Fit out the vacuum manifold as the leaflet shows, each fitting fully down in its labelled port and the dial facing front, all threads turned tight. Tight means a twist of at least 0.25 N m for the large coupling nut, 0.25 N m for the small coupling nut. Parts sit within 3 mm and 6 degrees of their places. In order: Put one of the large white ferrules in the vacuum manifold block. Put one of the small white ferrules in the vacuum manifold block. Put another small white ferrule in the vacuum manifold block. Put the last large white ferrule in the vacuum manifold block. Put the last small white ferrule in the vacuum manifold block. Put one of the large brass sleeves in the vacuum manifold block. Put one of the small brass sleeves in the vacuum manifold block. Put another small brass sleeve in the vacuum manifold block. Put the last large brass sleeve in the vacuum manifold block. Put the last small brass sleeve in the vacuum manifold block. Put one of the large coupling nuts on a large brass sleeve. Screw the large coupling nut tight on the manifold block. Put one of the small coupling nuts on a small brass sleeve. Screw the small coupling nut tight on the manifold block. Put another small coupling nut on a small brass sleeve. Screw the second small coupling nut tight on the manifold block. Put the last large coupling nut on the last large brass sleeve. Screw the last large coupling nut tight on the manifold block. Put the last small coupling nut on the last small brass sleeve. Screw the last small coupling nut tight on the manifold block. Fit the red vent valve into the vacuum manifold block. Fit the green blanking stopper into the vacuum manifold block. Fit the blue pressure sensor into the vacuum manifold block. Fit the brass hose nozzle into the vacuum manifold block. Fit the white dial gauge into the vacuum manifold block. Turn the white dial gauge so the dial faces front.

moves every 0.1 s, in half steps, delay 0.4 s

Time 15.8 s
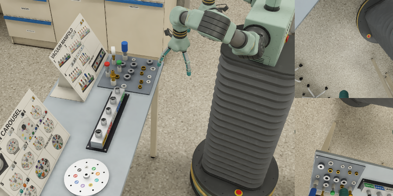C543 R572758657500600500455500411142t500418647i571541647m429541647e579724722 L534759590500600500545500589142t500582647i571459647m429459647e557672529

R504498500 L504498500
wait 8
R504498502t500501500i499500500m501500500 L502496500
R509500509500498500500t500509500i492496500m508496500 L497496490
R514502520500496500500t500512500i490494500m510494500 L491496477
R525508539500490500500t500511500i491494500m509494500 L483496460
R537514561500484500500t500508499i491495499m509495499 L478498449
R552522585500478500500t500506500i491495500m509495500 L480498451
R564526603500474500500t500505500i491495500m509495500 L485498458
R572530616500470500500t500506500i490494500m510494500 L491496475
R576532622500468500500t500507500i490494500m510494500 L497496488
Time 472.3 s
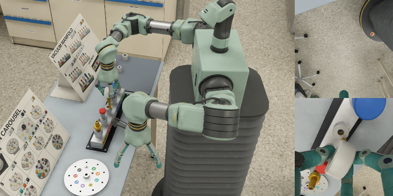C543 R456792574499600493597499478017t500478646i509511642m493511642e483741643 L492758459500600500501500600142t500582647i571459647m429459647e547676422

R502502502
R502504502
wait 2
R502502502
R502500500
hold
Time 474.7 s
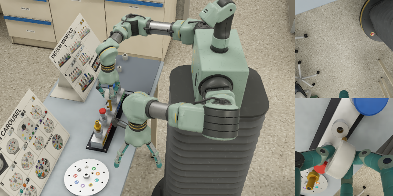C543 R457794572500600492597498478017t500477646i508511642m492511642e483742642 L492758459500600500501500600142t500582647i571459647m429459647e547676422

R502506500t500509496i502495499
R502506500t500509497m499495500
R502508500
R502508502m499495499
R502508502498500500500
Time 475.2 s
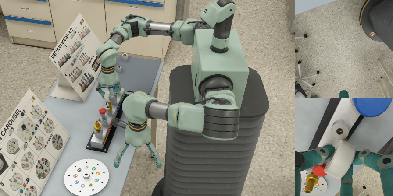C543 R457796572500600492597498478017t500477646i508510642m492510642e483743642 L492758459500600500501500600142t500582647i571459647m429459647e547676422

R502506502
R502506500498500498500i501496500
R504506500
R504506500
R504508502t500508497
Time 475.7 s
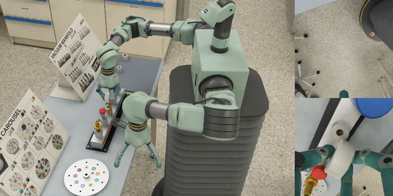C543 R457798572500600492597498478017t500477647i509510642m492511643e483745642 L492758459500600500501500600142t500582647i571459647m429459647e547676422

R502508502
R502508502i502496500m498495500
R502506502
R502506500
R502506500498500500500
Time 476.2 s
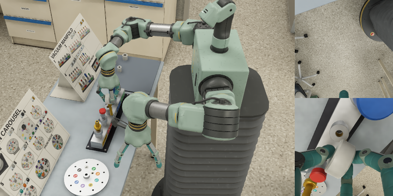C543 R457800572501600492597497478018t500477647i509511643m492511643e483746642 L492758459500600500501500600142t500582647i571459647m429459647e547676422

R502508500
R502508502
R502508502498500498500i502496500
R502508502
hold
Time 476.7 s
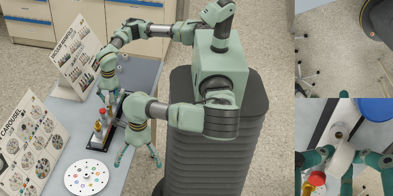C543 R457802572501600491597497478018t500477647i510511643m491511643e483747642 L492758459500600500501500600142t500582647i571459647m429459647e547676422

R504508500
R504508500498500498500
R504506502i501495499m499495499
R504504502i500495499
R504502502t500509496
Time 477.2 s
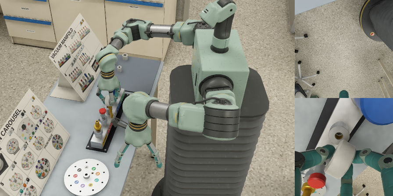C543 R457803572502600490597496478018t500477647i510511643m491511643e484748642 L492758459500600500501500600142t500582647i571459647m429459647e547676422

Ri499495499m500494499
R504502500t500510496i498494499m501494499
R502496502
Ri498494498
Rt500511496
Rm501493498
hold
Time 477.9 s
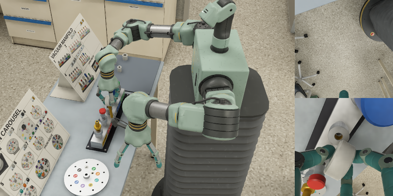C543 R457803572503599489597495477018t500477646i510511643m491511642e484749642 L492758459500600500501500600142t500582647i571459647m429459647e547676422

Rt500508497i499496499m501496499
Rt500502499i500499500m500499500
Rt500499500i501500500m499501500
Rt500498500i502501500m498501500
Rt500497500i503502500m496502500
Rt500496500i505503501m494502501
Rt500492500i512504503m487504503
Rt500494500i513504503m486504503
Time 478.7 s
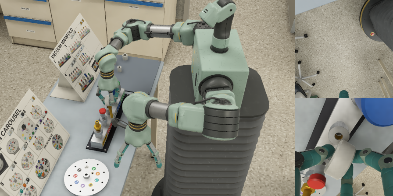C543 R457803572503599490597495478020t500475647i511511643m491511643e484749642 L492758459500600500501500600142t500582647i571459647m429459647e547676422

Rt500497500i511503502m488503503
hold
Ri504501501m496500501
hold
hold
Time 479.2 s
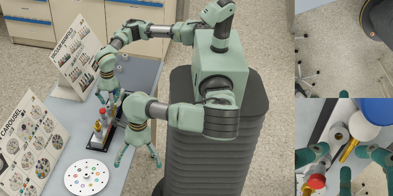C543 R457803572503599490597495478042t500467647i523515646m478515645e484749642 L492758459500600500501500600142t500582647i571459647m429459647e547676422

hold
hold
hold
hold
R504486500500504502500
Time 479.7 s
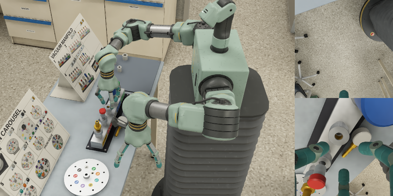C543 R457803572503599490597495478048t500468647i528517647m473516647e484749642 L492758459500600500501500600142t500582647i571459647m429459647e547676422

R506474501502510502500
R514470498504522502500
R525474495506532503500
R535482492505542505500
R539488491507546505500t500496500i503501500m496502500
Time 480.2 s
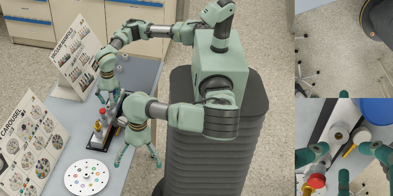C543 R457802572503599490597495477048t500468647i528517647m472516647e484749642 L492758459500600500501500600142t500582647i571459647m429459647e547676422

R543494491507546507500t500494500i506503500m494504500
R543498491507546507500m495503500
R543504491505546507500
R539510491505548507500
R535518492503548508500
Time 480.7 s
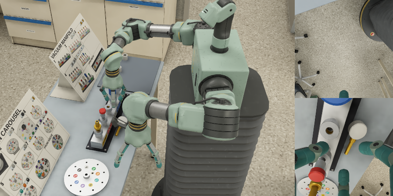C543 R462798570498600493589499454052t500466647i529517647m471517647e483747641 L492758459500600500501500600142t500582647i571459647m429459647e547676422

R531526494503548508500e496512483
R525532495503546510500e496506485
R521534496503546510500e494502483
R516536498503546510500e494504483
R514538500501548510500e496506483
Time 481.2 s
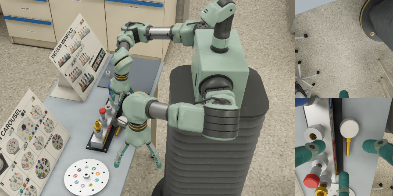C543 R469800568492600499569505428061t500462647i534520647m467519647e483750638 L492758459500600500501500600142t500582647i571459647m429459647e547676422

R510540499501548510500e494504481
R508538499501548512500e494504481
R506540499499546512500e494504479
R506538501498546514500e496508481
R506538501499542512500e498514484
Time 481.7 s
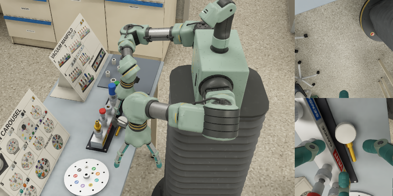C543 R472808568485599505543511410061t500462647i534520647m467519647e482752635 L492758459500600500501500600142t500582647i571459647m429459647e547676422

R506534501499536512500e502524484
R504524502499524508500e503520490
hold
hold
hold
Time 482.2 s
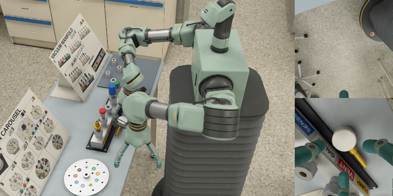C543 R473815567480598509515513402061t500462647i534520647m467519647e481753632 L492758459500600500501500600142t500582647i571459647m429459647e547676422

hold
R498514504
R495530505
R493542507
R493544507
R491540507
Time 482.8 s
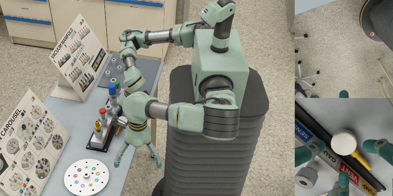C543 R473819567478597511504513401061t500462647i534520647m467519647e481755630 L492758459500600500501500600142t500582647i571459647m429459647e547675422

R493536507
R495528505
R498520504
R500512504
R500506504
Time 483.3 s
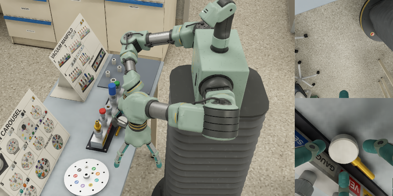C543 R471826568478597511504513401061t500462647i534520647m467519647e483760631 L492758459500600500501500600142t500582647i571459647m429459647e547675422

hold
hold
R502500502
Rt500509500i493496500m507496500
Rt500513500i490494500m510494500
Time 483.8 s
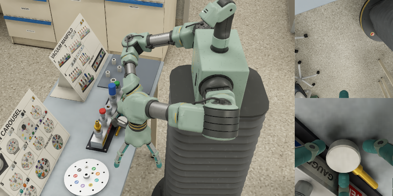C543 R470830569478597511504513401061t500462647i534520647m467519647e484763631 L492758459500600500501500600142t500582647i571459647m429459647e547675422

R502500502500500500500t500512500i490494500m510494500
Rt500501500i496497500m501499500
Rt500505498i495497498m506496498
Rt500512495i487492494m514491494
Rt500519492i479488490m522487489
Rt500519492i478487490m523487489
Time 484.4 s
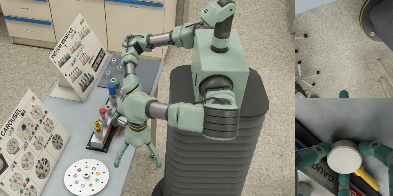C543 R470831569478597511504512401046t500470648i527516647m473516647e484763632 L492758459500600500501500600142t500582647i571459647m429459647e547675422

hold
Rm522486489
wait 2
R502490500
R504484500
R508472501
R510462499
R514446500
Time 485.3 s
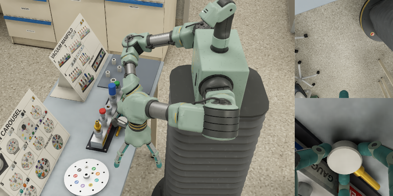C543 R470831569478597511504513401043t500472646i526515646m474516646e484763632 L492758459500600500501500600142t500582647i571459647m429459647e547675422

R516430498
R516414500e478440497
R512400499
R506388501
R504378502
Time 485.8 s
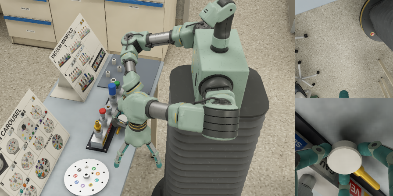C543 R471827569478597511504512401043t500472646i526515646m474516646e483760631 L492758459500600500501500600142t500582647i571459647m429459647e547675422

R504374502
R504374502
R504386502i478488489m522485489
R504402502
R502426502
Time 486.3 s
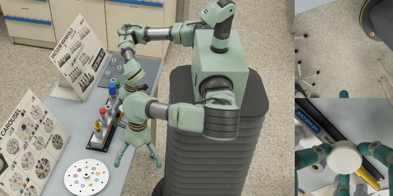C543 R473807568478597511504512401043t500472646i526515646m474516646e479746631 L492758459500600500501500600142t500582647i571459647m429459647e547676422

R502446502
R502466502
hold
hold
hold
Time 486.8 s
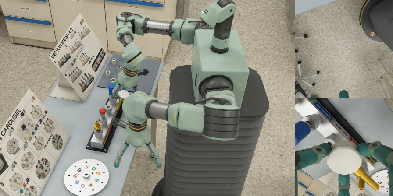C543 R473786568478597511504512401043t500472646i526515646m473515646e477732631 L492758459500600500501500600142t500582647i571459647m429459647e547676422

hold
hold
B495507494
B487519483
B480532472
B474541464
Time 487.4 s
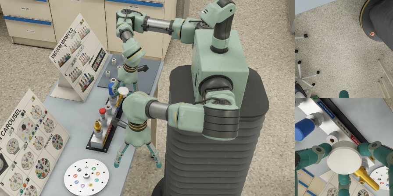C543 R473782568478597511504513401043t500472646i526515646m473515646e477729631 L492758459500600500501500600142t500582647i571459647m429459647e547676422

B470547459
B470548459
B472543462
B477535468
R494502513 B485524478
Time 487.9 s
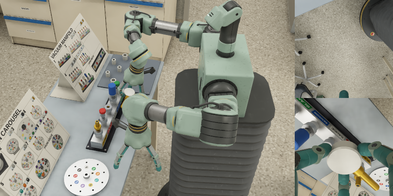C543 R480782566479597512498512401043t500472646i525515646m473515646e491729625 L492758457500600499507501600142t500582647i571459647m429459647e546676412

B494511490
hold
hold
hold
hold
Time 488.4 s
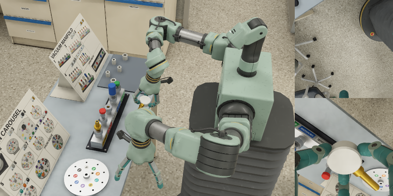C543 R498782553481597516484513402043t500472646i525515646m473515646e514729615 L494759442500600501521499598142t500582647i571459647m429459647e540675397

hold
hold
hold
hold
hold
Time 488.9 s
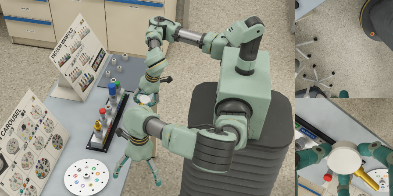C543 R497782554481597515484512402043t500472646i525515646m473515646e514729614 L493758444500600500521500598142t500582647i571459647m429459647e540676395

hold
hold
hold
hold
hold
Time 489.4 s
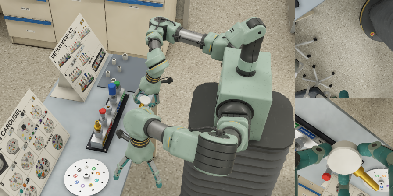C543 R498782553481597516484513402043t500472646i525515646m473515646e514729614 L494758443500600500521500598142t500582647i571459647m429459647e540676395

R502500498498494502500t500518493i479487490
R505504493496484503500
R509510479491468507500e503508504
R512514467489454511500e505514509
R516518454482440514500e510520515
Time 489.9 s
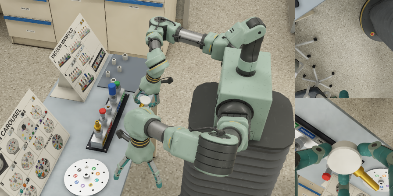C543 R498782553481597516484513402043t500472646i525515646m473515646e514729614 L494758443500600500521500598142t500582647i571459647m429459647e540676395

R521518444478430515500e514530520
R526516435472420513500e519534526
R533516427469414510500e523546529
R538512422465412508500e525548529
R542504417463410506500e523548527
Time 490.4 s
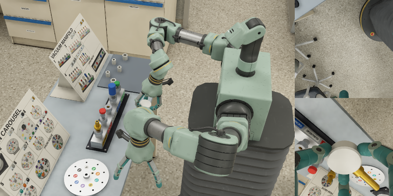C543 R498784549475597508501508400043t500472646i526515646m473515646e515731615 L494759443500600500521500598142t500582647i571459647m429459647e541676395

R545496413462410501500e518544518
R545488413460414497500e511536505
R542480417463424493500e502528496
R537476426467436490500e494514487
R532474439473450491500e490508483
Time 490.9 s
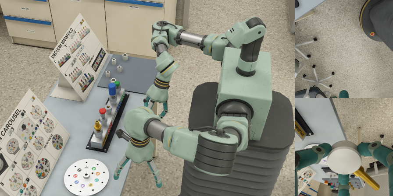C543 R504788533474592470558490419043t500472646i526515646m473515646e519738620 L494758443500600500521500598142t500582647i571459647m429459647e540676395

R526474453479462491500e488500480
R520478466485472492500e490498485
R515482478489482495500e492494485
R510490487e495496491
Re498500498
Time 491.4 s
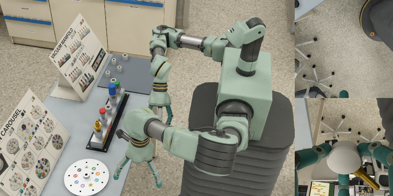C543 R512785516500582443588473462043t500472646i526515646m473515646e519743619 L494759443500600500521500598142t500582647i571459647m429459647e540676395

hold
hold
hold
hold
R504496500498498502500
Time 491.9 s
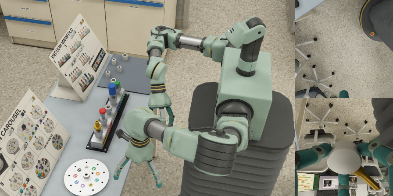C543 R515782511511578438591468475043t500472646i526515646m473515646e517742617 L494758443500600500521500598142t500582647i571459647m429459647e540676395

R507490493495492505500
R512482481487486510500e498496498
R518472468478478515500e495490491
R521462456469472520500e495492493
R522452450459468525500e498494500
R518442448450468530500e501500504
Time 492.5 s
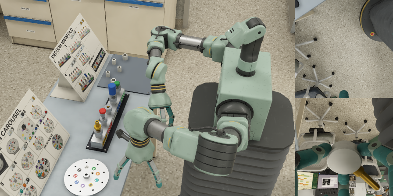C543 R515782510511577437592468478043t500472646i526515646m473515646e517743617 L494758443500600500521500598142t500582647i571459647m429459647e540676395

R512434449442472531500e507510511
R504428452436478532500e510520513
R495424457430484532500e512526514
R484420466430492532500e514534514
R473420473430502530500e516544514
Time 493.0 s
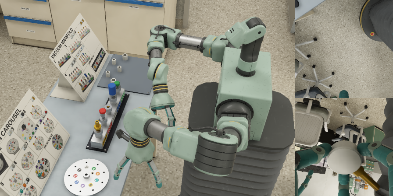C543 R518773500514561422598482503043t500472646i526515646m473515646e516741616 L494759443500600500521500598142t500582647i571459647m429459647e540676395

R464422481434512528500e517548508
R459430489440518527500e516548504
R458442497451522524500
R464456502463522520500
R473468503474518513500
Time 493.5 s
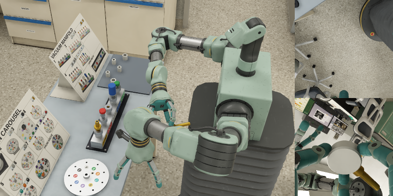C543 R516757492512523403599508514043t500472646i526515646m474515646e518745618 L494758443500600500521500598142t500582647i571459647m429459647e540676395

R486480502
R496488501
hold
hold
hold
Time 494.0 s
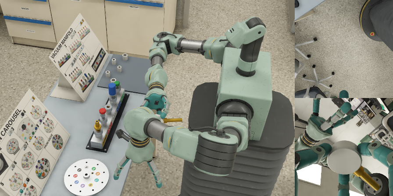C543 R507747491498496400597523497043t500472646i526515646m474515646e521752619 L494758443500600500521500598142t500582647i571459647m429459647e540676395

hold
hold
R506496501
hold
hold
R506496501
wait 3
